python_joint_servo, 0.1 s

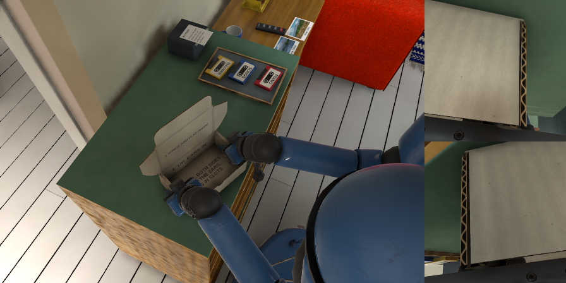R joints -36 -8 105 -25 -66 42, 470 -43 24, 64 -3 -77, 5 100 0, 13. L joints -9 -15 111 -5 -58 8, 474 167 22, 63 -2 -78, 5 100 1, 16. Torso joints 744. Base. Camera 134 350 903, 37 -37 -85, -71 -70 0
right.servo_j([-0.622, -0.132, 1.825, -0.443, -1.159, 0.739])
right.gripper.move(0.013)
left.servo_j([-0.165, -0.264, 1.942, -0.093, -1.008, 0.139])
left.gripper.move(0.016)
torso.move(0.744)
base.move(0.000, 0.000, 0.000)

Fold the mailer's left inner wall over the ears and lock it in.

right.servo_j([-0.627, -0.140, 1.807, -0.471, -1.113, 0.761])
right.gripper.move(0.000)
left.servo_j([-0.164, -0.272, 1.895, -0.106, -0.922, 0.157])
torso.move(0.742)
